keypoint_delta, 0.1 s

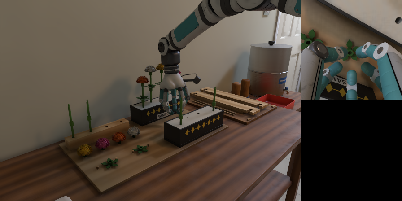R 92 364 880, 9 99 -11, -97 6 -24, 33, tips 0 -25 146, 23 -8 147, 14 20 147, -14 20 147, -23 -8 146. Base. Camera 441, -1 34 94, 100 2 0

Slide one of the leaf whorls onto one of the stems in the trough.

R500501502500500501500500501t500499499i500500500m500500500r500500500l500500500 B500500500
